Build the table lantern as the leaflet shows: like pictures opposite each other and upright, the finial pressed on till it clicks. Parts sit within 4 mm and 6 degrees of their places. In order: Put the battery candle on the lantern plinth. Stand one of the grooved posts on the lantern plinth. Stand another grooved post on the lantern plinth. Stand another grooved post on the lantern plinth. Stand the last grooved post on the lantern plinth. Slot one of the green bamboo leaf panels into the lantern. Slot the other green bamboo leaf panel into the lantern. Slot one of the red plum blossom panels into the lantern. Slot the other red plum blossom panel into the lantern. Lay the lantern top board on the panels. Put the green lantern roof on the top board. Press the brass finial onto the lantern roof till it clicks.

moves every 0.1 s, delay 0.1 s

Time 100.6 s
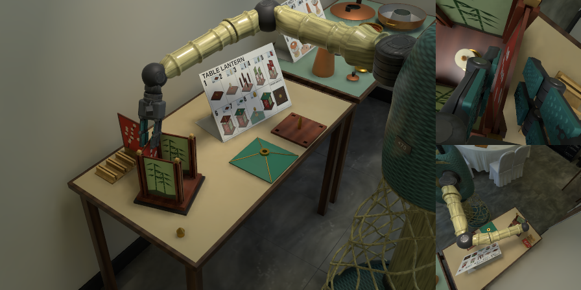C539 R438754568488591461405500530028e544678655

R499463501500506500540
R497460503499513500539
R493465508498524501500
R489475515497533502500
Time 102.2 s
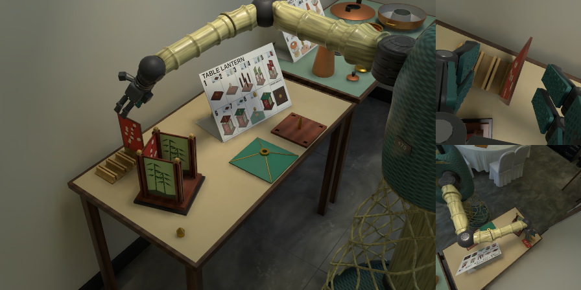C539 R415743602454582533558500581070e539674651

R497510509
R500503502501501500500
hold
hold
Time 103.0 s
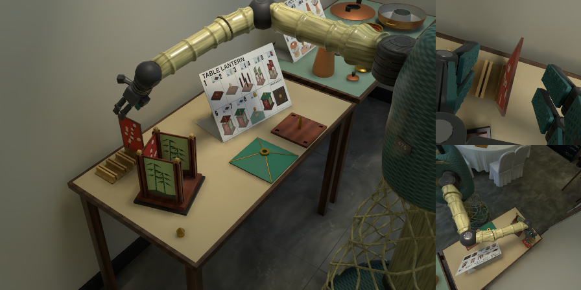C539 R415745603456583533560499580070e538676650

R501516509494501489460
R500515507493500489472
R502518504496500493500
R502520501
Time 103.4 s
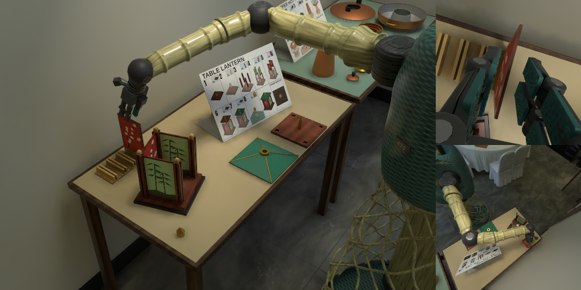C539 R415754607469591526560497580029e537678648

R502520499500500500500
R502517499
R502510498
hold
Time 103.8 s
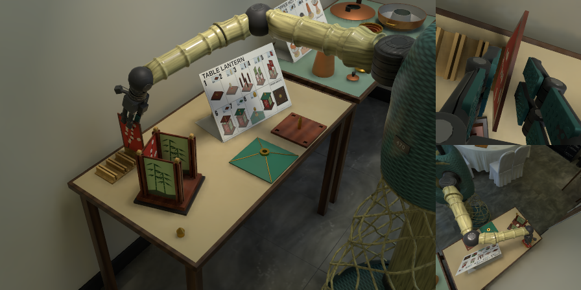C539 R415761607469591526560497580029e536680647

hold
R500498499500500500471
R500499500
hold
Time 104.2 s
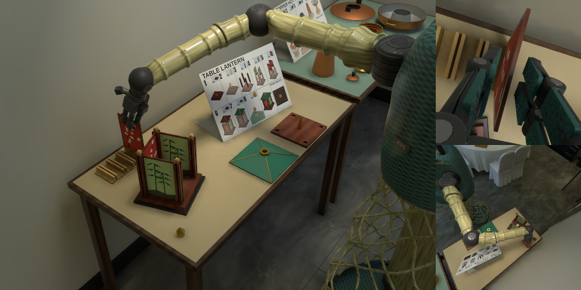C539 R415761607469591526560497580013e536680647

hold
hold
hold
hold
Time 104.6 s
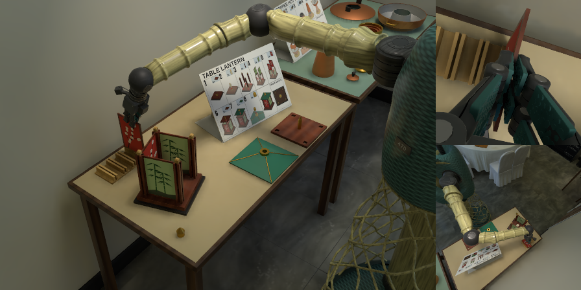C539 R415761607469591526560497580004e536680647

hold
hold
hold
R500487499
R499473498
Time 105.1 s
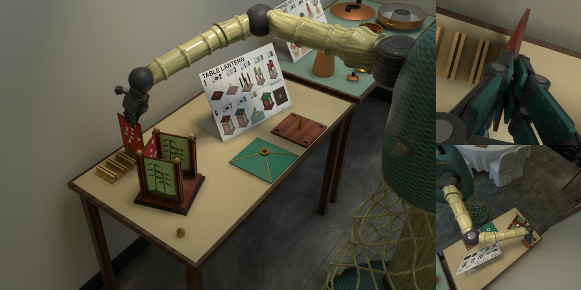C539 R415760607469591526560497580004e536679648

R496464492500499500500
R492463483500498500500e495494494
R486464468500495500500e485496484
R481466454501490500500
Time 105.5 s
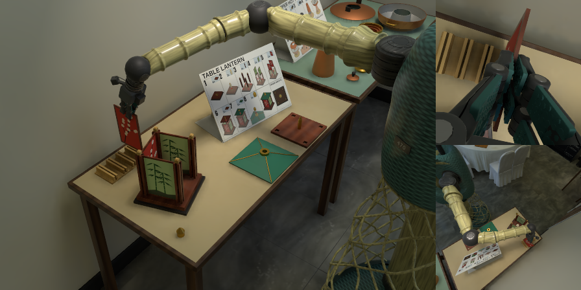C539 R412746602468592525558498581004e533676645

R480469446501485500500
R482472443500481501500
R485474442500476501500
R488475441500474501500
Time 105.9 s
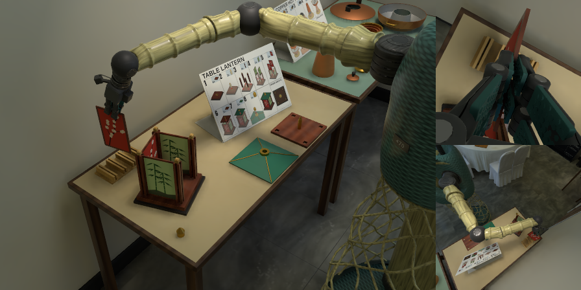C539 R403733580463591517536497593004e525672634

R490478441499473500500e487499481
R491479442499473500500
R494481443499473500500
R497481443499473500500
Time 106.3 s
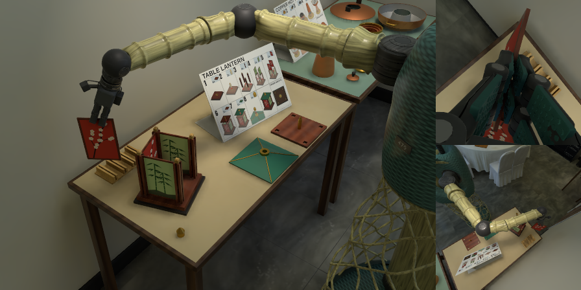C539 R399723553460591501496497600004e518671624

R500481442499473500500
R503480440499474500500e487499475
R507480438499474501500
R510481439499473501500
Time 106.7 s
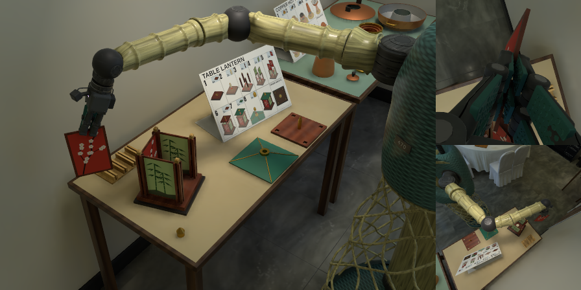C539 R400715528463592484457499590004e512669613

R513482441500473500500
R514481442500473500500
R517482441499473500500e488499468
R520482441499473499500e489499466
